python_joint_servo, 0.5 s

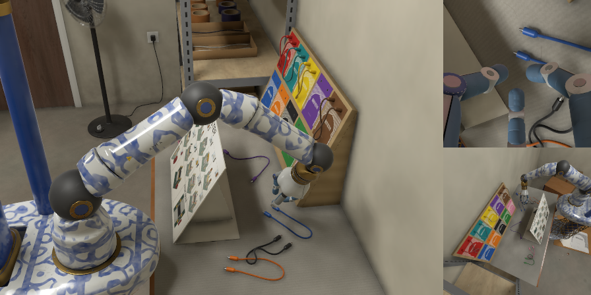R joints -20 54 -21 74 -133 -72 -128, 609 187 99, -23 44 -87, 30 -82 -49, 22, tips 0 -19 147, 17 10 147, -17 9 147. Torso joints 585. Base. Camera 330 -770 963, 9 81 -57, 99 -12 -1
arm.servo_j([-0.346, 0.951, -0.365, 1.289, -2.320, -1.260, -2.241])
arm.gripper.move(0.022)
arm.move_thumb(0.000, -0.019, 0.147)
arm.move_index(0.017, 0.010, 0.147)
arm.move_middle(-0.017, 0.009, 0.147)
torso.move(0.585)
base.move(0.000, 0.000, 0.000)

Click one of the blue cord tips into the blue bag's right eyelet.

arm.servo_j([-0.321, 1.072, -0.322, 1.130, -2.402, -1.335, -2.446])
arm.move_index(0.016, 0.009, 0.147)
